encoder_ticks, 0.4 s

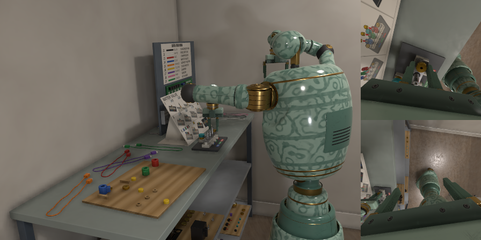R joints 139 50 -95 107 -108 135 -135, 408 -236 332, 0 0 -100, -57 -82 0, 110. L joints 103 34 -101 98 121 -97 48, 510 147 66, 1 -1 -100, -71 -71 0, 30. Torso joints 286. Base. Camera -852 1180 537, 83 -50 -23, -53 -85 -6
3627,2617,971,3266,819,3584,513,110,3223,2431,903,3159,3426,950,2593,30,286,0,0,2048

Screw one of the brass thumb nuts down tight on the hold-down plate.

3627,2617,971,3266,820,3584,514,110,3287,2421,816,3163,3439,1032,3109,30,286,0,0,2048
